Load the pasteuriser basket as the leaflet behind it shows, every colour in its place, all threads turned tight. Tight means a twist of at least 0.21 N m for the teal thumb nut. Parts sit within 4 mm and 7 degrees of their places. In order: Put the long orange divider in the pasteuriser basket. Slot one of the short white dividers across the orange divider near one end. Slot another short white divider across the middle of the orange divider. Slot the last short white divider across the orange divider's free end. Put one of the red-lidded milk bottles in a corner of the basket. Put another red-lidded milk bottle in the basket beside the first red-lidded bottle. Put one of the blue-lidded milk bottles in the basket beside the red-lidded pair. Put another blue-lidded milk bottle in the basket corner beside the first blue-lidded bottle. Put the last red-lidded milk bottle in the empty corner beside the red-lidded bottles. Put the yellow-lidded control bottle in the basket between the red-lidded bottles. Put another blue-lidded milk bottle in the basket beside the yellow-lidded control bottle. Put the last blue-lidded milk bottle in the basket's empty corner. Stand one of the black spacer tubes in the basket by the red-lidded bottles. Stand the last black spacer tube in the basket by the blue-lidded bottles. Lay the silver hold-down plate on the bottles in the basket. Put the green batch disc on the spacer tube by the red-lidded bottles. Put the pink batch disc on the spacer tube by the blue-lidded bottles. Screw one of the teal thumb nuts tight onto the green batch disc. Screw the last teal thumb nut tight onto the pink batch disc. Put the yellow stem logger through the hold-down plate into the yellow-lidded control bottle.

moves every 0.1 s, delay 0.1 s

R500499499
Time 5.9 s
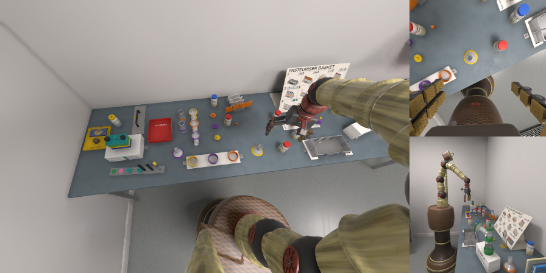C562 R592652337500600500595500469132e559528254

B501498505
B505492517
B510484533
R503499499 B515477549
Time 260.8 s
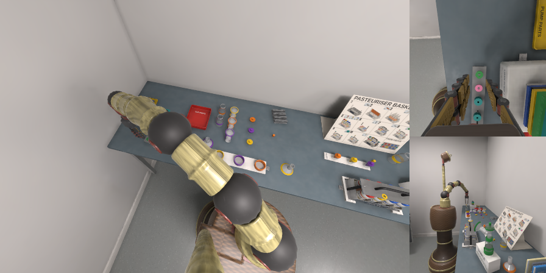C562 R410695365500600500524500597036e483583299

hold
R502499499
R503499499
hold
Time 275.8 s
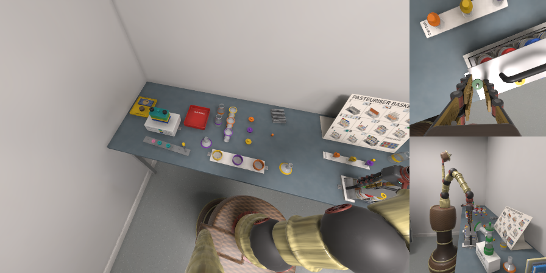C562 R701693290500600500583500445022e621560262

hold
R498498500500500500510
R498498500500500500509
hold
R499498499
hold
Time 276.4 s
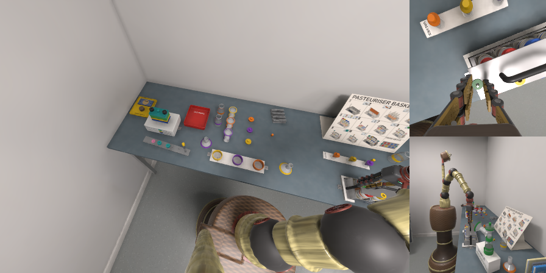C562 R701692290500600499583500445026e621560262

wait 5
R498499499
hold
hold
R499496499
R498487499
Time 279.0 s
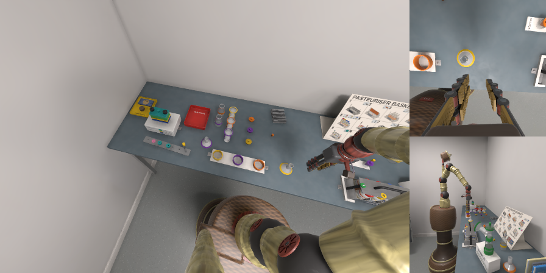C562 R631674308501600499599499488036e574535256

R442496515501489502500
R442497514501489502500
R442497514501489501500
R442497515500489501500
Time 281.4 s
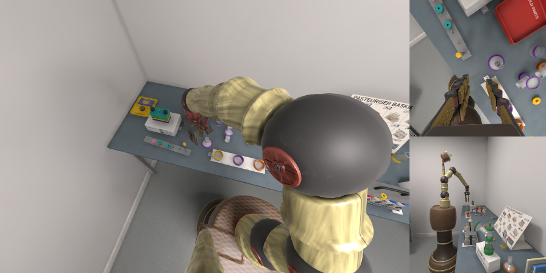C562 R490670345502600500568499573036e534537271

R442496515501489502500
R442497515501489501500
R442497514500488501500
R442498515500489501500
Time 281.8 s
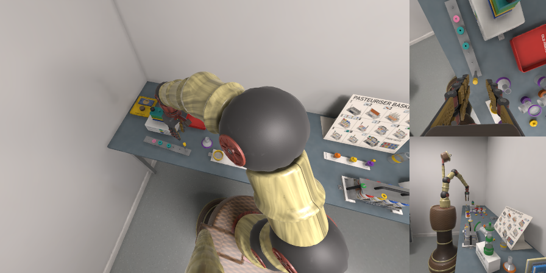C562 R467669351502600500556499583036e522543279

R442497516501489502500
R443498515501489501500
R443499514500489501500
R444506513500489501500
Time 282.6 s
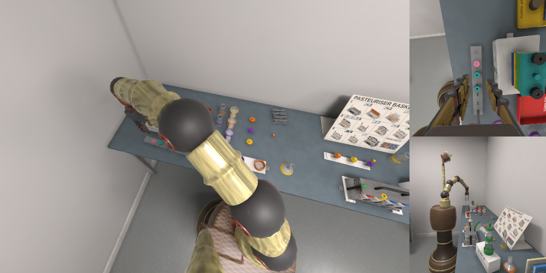C562 R424677362502600500530500595036e495564293

R494556501
R501554499501500501500
R502547499
R502535499
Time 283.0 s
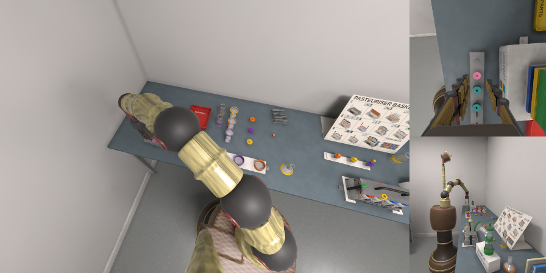C562 R421700363501600500527500596036e488577299

R501524499
R501511499
hold
hold
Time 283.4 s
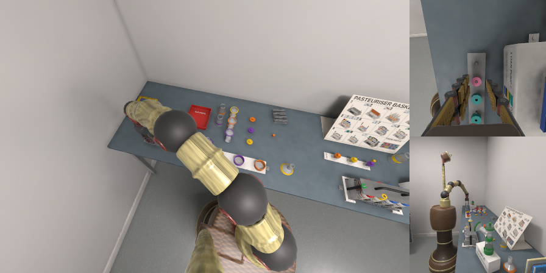C562 R421709363500600500527500596036e486583301

hold
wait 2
R502498499
hold
hold
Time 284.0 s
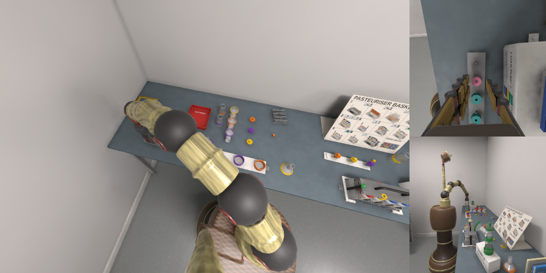C562 R421709363500600500527500596036e486582301

hold
R501504497
R501511495500499500482
R502514495
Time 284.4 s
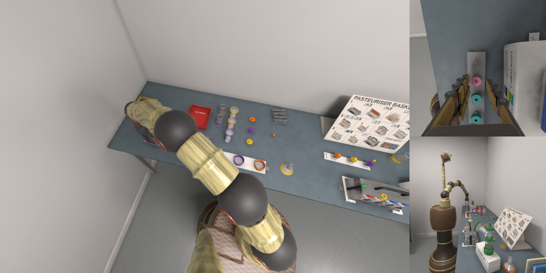C562 R421710363500600500527500596036e486583301

R501511497500500500500
R501505499
hold
hold
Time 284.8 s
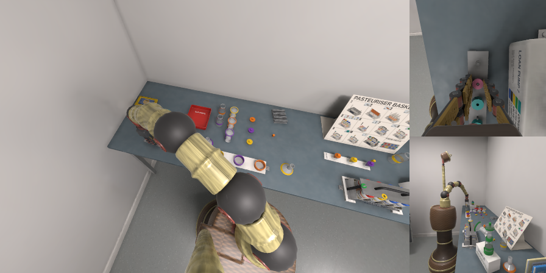C562 R422715362501600500527500596022e485585301

hold
hold
R500498499500500500495
hold
R501498498
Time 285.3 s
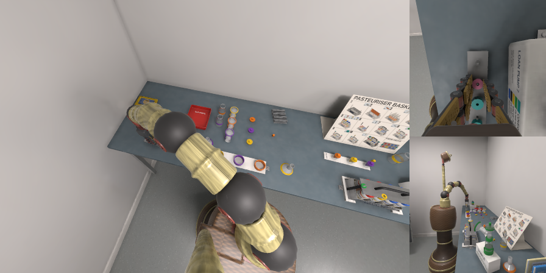C562 R421715362500600500527500596022e485586302

hold
R501496498
R501485499
R501471499
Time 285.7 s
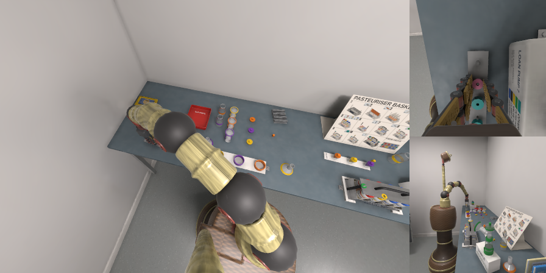C562 R421715362500600500527500596022e485585301

R501454499
R501445498
R501439498
R502439498
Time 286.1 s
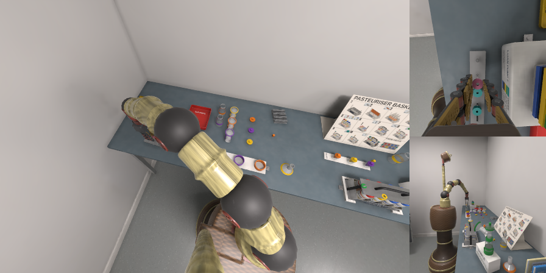C562 R422699362500600500527500596022e489576298

R507440498
R517444495500501500500
R532455491500502500500
R546468487500503500500
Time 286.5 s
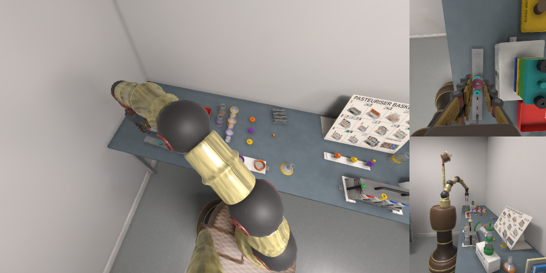C562 R425676361500600500527500596022e495564293

R555484484499503499500
R557494484499504499500
R558500484499504499500
R558500484500504499500
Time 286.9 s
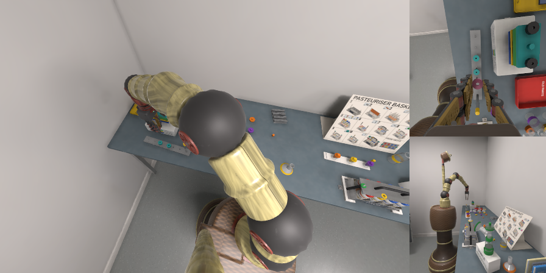C562 R444667357499600500532500595022e508551286

R559500483500503499500
R559499483500503499500
R559500483500504499500
R558500484500504499500
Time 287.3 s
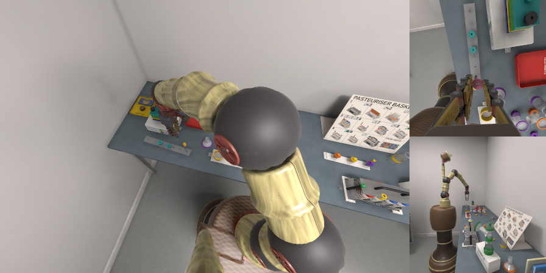C562 R468668350499600500536500593022e522542278

R558501483499504499500
R558500484499503499500
R558500484500504499500
R559500484500504499500
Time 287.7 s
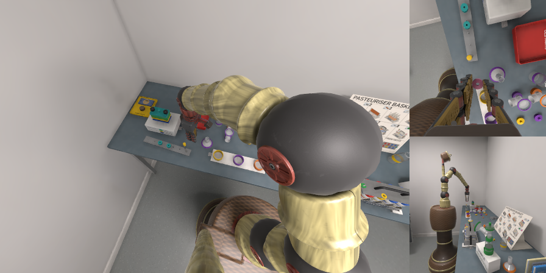C562 R491669344499600500541500591022e534537270

R559500483500504499500
R559501484500503499500
R558501484500503499500
R558500484500503499500
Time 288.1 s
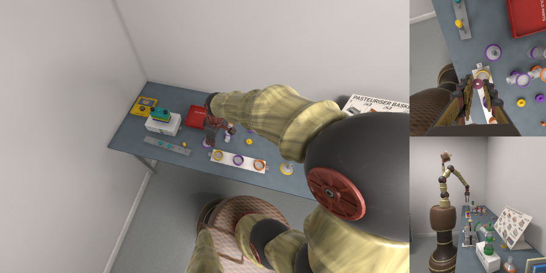C562 R514669338499600500546500589022e544534261

R558500484500504498500
R559500484500504498500
R559501484500504498500
R559500484500503499500
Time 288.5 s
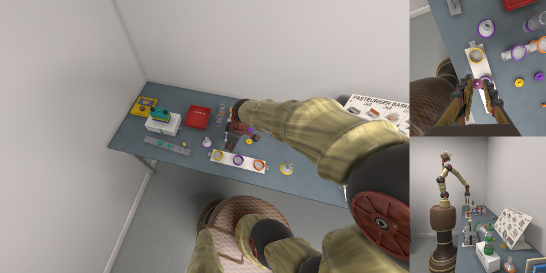C562 R538670332499600500551500586022e550532253

R559500484500503499500
R559500485499504498500
R558501485499504498500
R558501485500504498500
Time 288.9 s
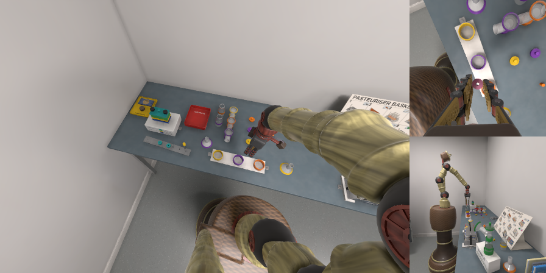C562 R561671326498600500555501584022e554531248

R559500484500503498500
R560500484500503498500
R560500484500504499500
R560501485500504499500
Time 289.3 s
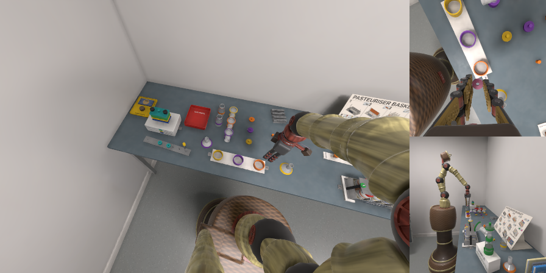C562 R585671320499600501559500581022e557532248

R559500485499504498500
R559501484499504498500
R559500484499503498500
R560500484500503499500
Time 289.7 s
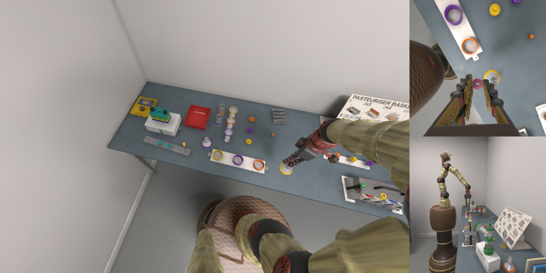C562 R608672314499600500563501577022e563532251

R560500485500504499500
R559501485500504498500
R559501485499504498500
R559500485499503498500
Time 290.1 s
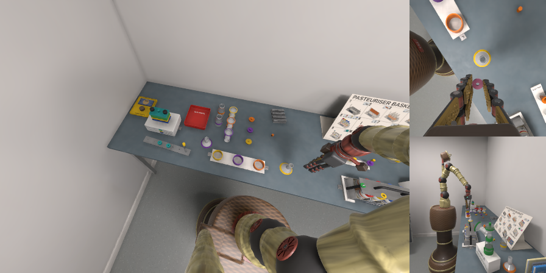C562 R632673308499600501567500574022e573535255

R559500484499503499500
R559500484500504499500
R559500485500504499500
R559500485500503498500
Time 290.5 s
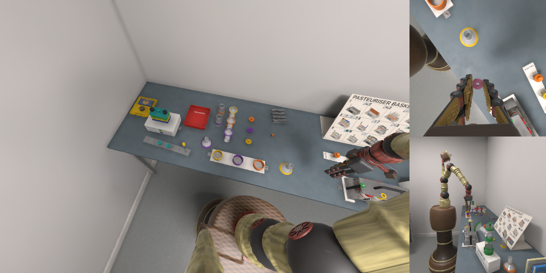C562 R655673302499600500571501571022e586538258

R558500485499503498500
R558500485500504498500
R558500485500504499500
R558500485500504499500
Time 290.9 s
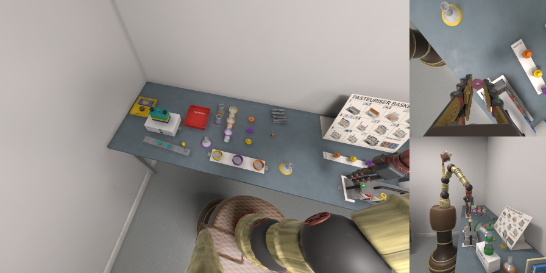C562 R678674296499600500574501567022e601544259

R558501484499503499500
R558501485500503499500
R557500485500504499500
R557500485500504498500
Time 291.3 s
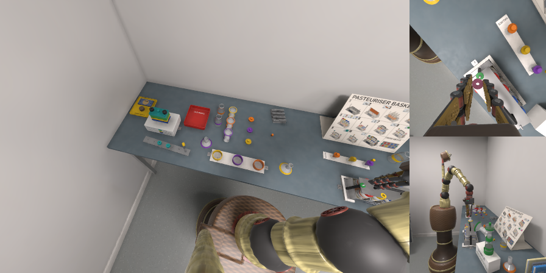C562 R705675289498600500578501563022e620556259

R557500484500504498500
R553500485500503499500
R534499491500502499500
R513499496
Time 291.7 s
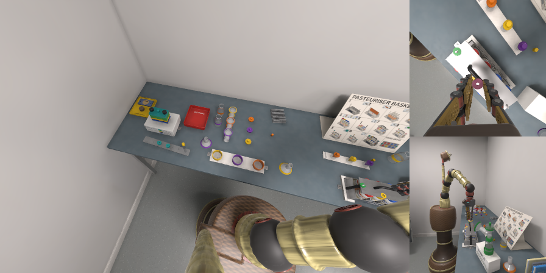C562 R727676283498600500581501559022e633568258

R499497500
hold
hold
hold
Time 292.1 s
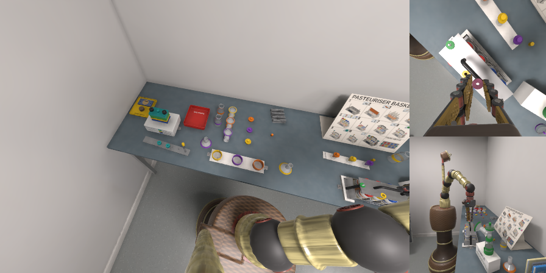C562 R728675283500600500581500558022e633567258

R500500500
hold
hold
hold
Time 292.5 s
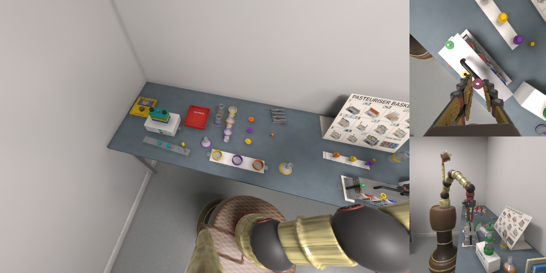C562 R728676283500600500581500558022e633568258

R521499493500501500500
R544500488500503500500
R557503484500504500500
R554505485500504499500
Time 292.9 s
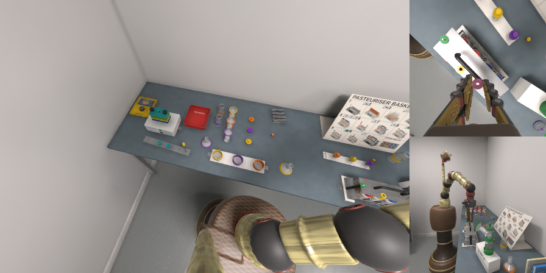C562 R738675281499600500582501557022e641575258

R542512488
R528522491500502498500
R514527494
R505522497
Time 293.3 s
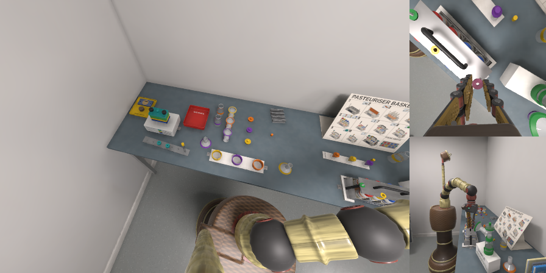C562 R754682276499600500584501554022e651596257

R499512499
R497504499
hold
hold
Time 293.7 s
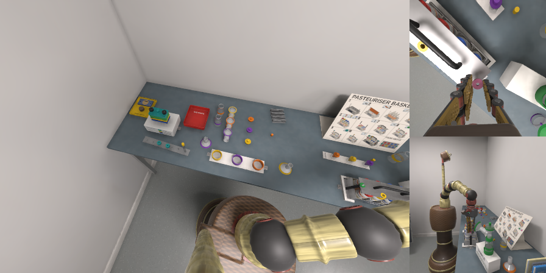C562 R756689276500600500585500553022e653601257

hold
hold
hold
R496496499
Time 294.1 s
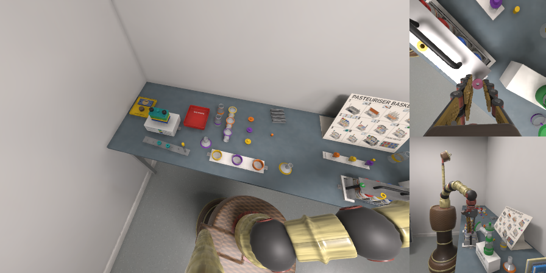C562 R756689276500600500585500553022e653601257

hold
hold
hold
hold
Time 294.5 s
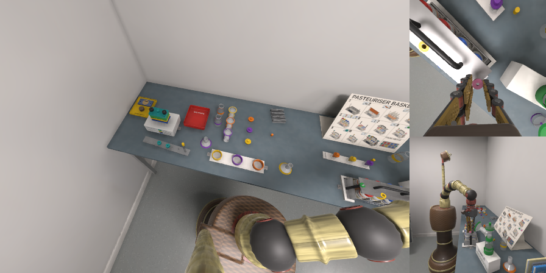C562 R756688276500600500585500553022e653600256

hold
R497498499
R497499499501500500500
R497501499
R498503499
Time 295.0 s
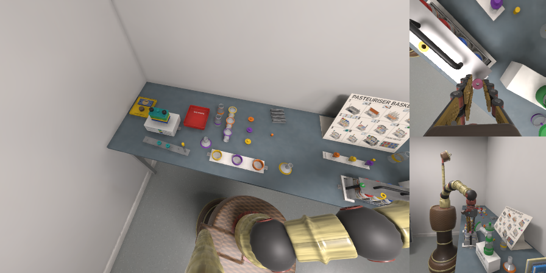C562 R756689276500600500585500553022e653600256

R498503499
R498503500
R497498499
hold
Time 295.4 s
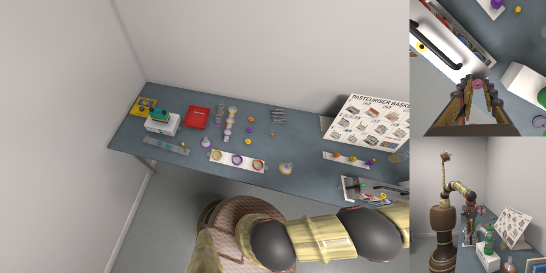C562 R756691276500600501585500553022e653601256

R498494499
hold
hold
hold
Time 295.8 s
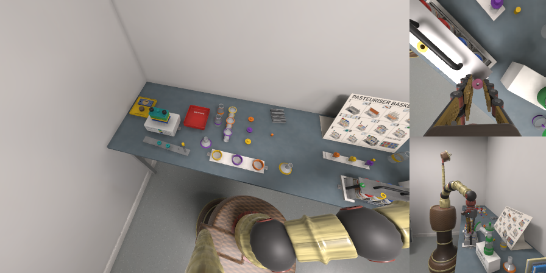C562 R756690276500600501585500553022e653600256

hold
R498498500500502500500
R497499500500505500500
R497500500500507500500
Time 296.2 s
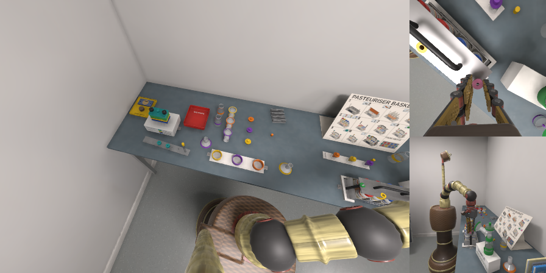C562 R756690276500600501586500552022e653601256

R498500499500507500500
R499500499500507500500
R499501499500507500500
R498500500500507500500
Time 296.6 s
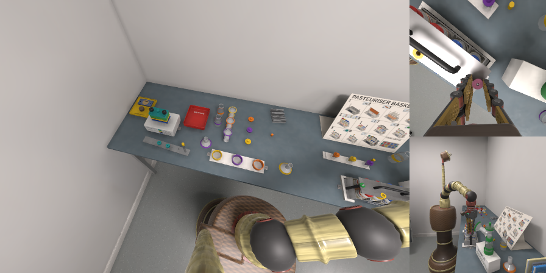C562 R756691276500600500590500543022e654602256

R497500500500506499500
R497500500500506499500
R496500500500507500500
R497500499500507500500
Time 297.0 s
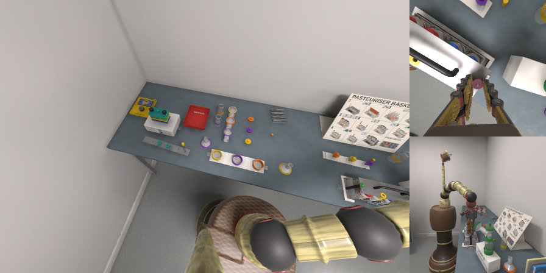C562 R756692276500600500594500534022e654601257

R498500498500507500500
R498500498500507500500
R499499498500507500500
R499500500500506500500
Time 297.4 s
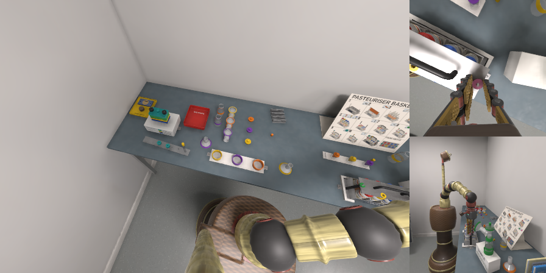C562 R756693276500600500597500525022e654602257

R499501500500506500500
R498501500500507500500
R497500500501507500500
hold
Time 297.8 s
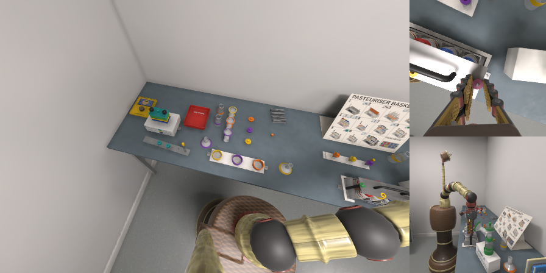C562 R756693276500600500599500515022e654603257

R497500499500502500500
hold
hold
R497500500500500499510
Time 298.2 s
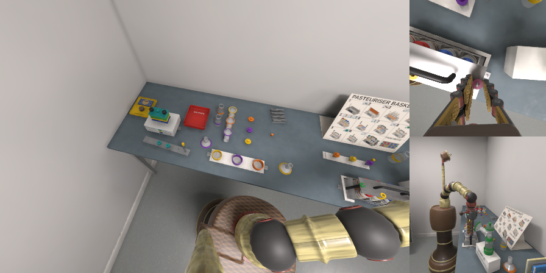C562 R756693276500600500599500512022e654603257

R497500499500500499509
hold
hold
hold
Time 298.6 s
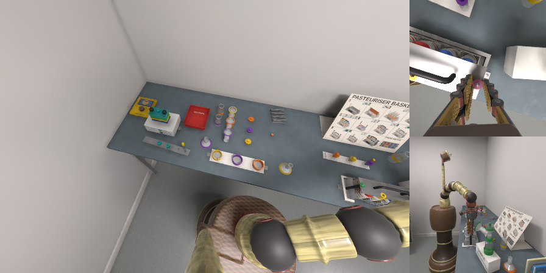C562 R756693276500600500599500512023e654602257

hold
hold
hold
R497487499
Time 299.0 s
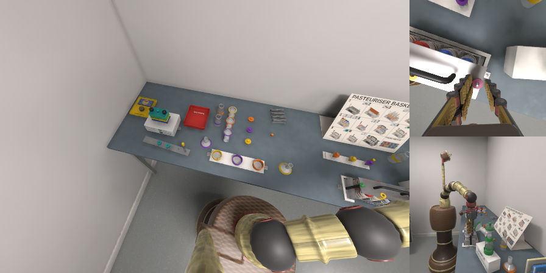C562 R756693276500600500599500512030e654602257

R495474500500499500500
R488459502
R476457505500498500509
R462468508500497500500
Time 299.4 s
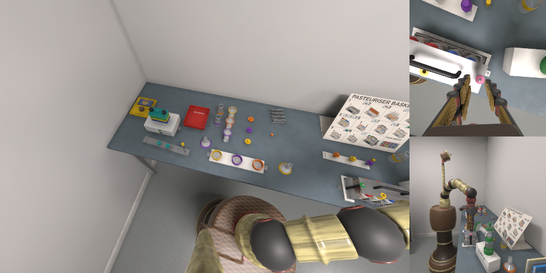C562 R753683277500600500599500513031e651596257

R451485511500495500500
R445497512500495501500
R444498513500495501500
R443499513500495501500
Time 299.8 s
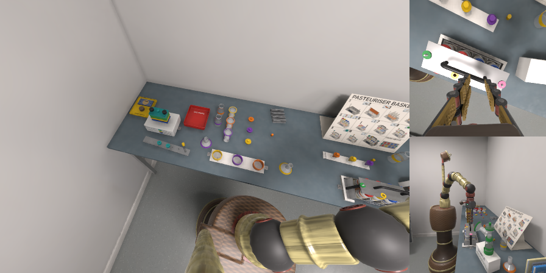C562 R734677281501600500598499519031e639574258

R442498513500495501500
R441498513500494501500
R442498513500494501500
R442499513500495501500
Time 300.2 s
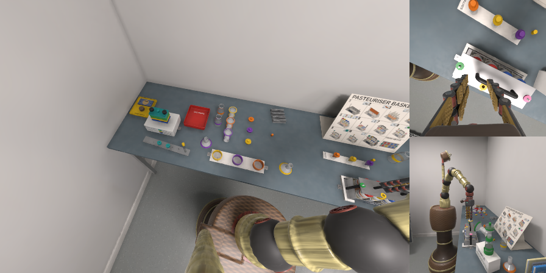C562 R711677287501600500596499527040e623559259

R443499513500495501500
R443499513500495501500
R443499514500495501500
R442499513500495501500
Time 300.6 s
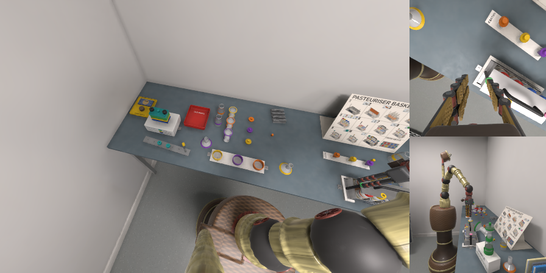C562 R686677293501600500594499535040e605548260

R442499513501495501500
R442500513501494501500
R443500514500494501500
R443500514500495501500
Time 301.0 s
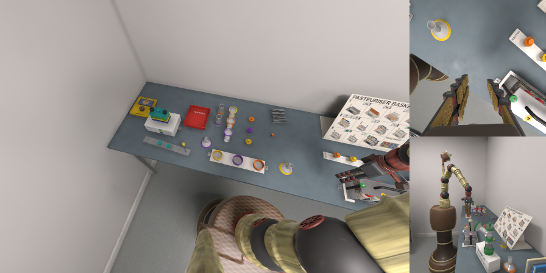C562 R665678298501600500591499541040e595543259

R443499514500495501500
R443499513500495501500
R443500513500495501500
R443500513501495501500
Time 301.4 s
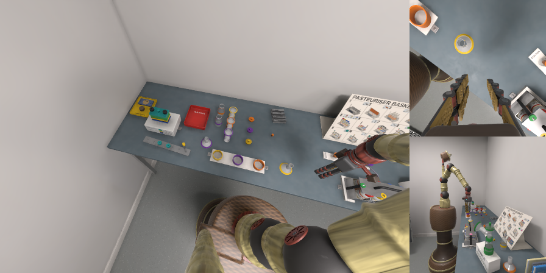C562 R643678304501600500588499547040e582538258

R443500514501494501500
R443499514500494501500
R443499514500495501500
R443500514500495501500
